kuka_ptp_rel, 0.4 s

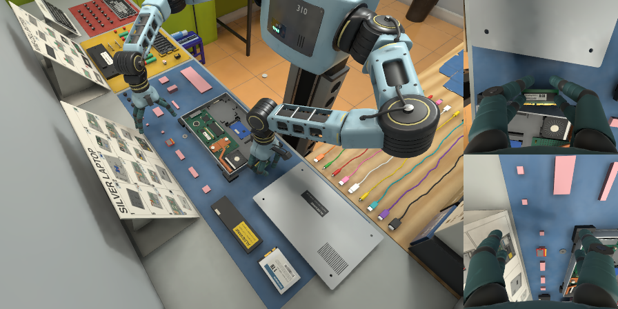R joints 83 38 -96 75 -85 73 38, 557 -184 67, 0 17 -98, -100 4 0, 112, tips 19 -66 131, 19 66 131, -19 66 131, -19 -66 131. L joints 95 50 -116 122 -102 78 81, 374 205 48, -2 16 -99, 99 13 0, 21, tips 18 20 130, 19 -17 129, -19 -32 131, -19 30 131. Torso joints 691. Base. Camera 703 467 750, -33 -44 -84, -78 62 -2

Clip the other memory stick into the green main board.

R: PTP_REL {A1 0.02, A2 0.01, A3 -0.01, A4 0.05, A5 -0.01, A6 0.01, A7 0.05}
L: PTP_REL {A1 -0.36, A2 -12.63, A3 3.89, A4 -3.50, A5 1.22, A6 -1.27, A7 -21.03}
L: GRIP(36.4)
L: SET_middle({middle_x 0.0, middle_y 3.5, middle_z -0.5})
L: SET_ring({ring_x 0.0, ring_y -2.6, ring_z -0.2})
